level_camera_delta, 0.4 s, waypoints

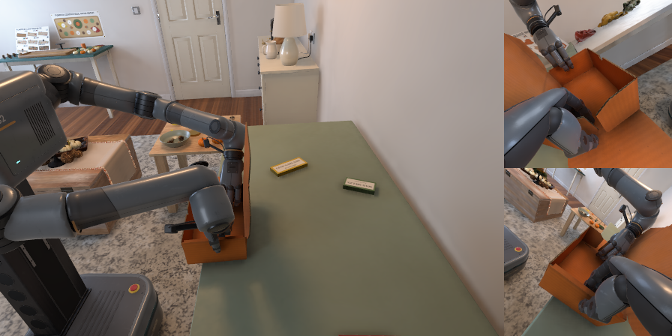R -122 565 549, 0 100 0, -6 0 100, 5, tips 17 34 123, 24 55 124, 6 55 125, -13 41 59. L -121 607 775, -16 99 -1, -7 0 100, 17, tips 16 -29 123, 25 -63 125, 6 -62 123, -14 -63 120. Base. Camera 1406, -3 53 85, 100 6 0

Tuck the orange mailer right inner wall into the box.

R494502499500507500495t502516495i499493497m500491496r500501498 L508505499501507501501t500500500i500500500m500498501r500498501 B500500500
